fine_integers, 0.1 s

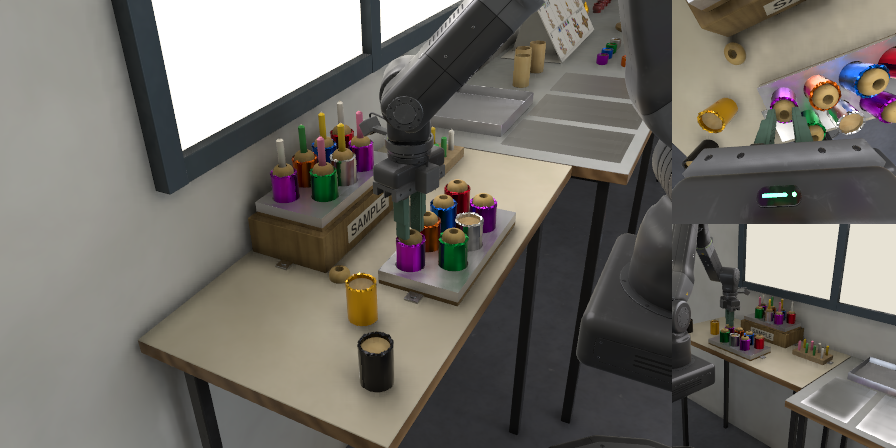R 441 91 95, 0 0 -100, -26 -97 0, 22. Base. Camera 60 863 607, 48 -72 -50, -85 -52 -7
44111,9104,9539,31120,-4067,22,2244,0,0,0

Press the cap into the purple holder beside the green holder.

45112,9657,10852,31160,-3931,361,5243,9,16,1
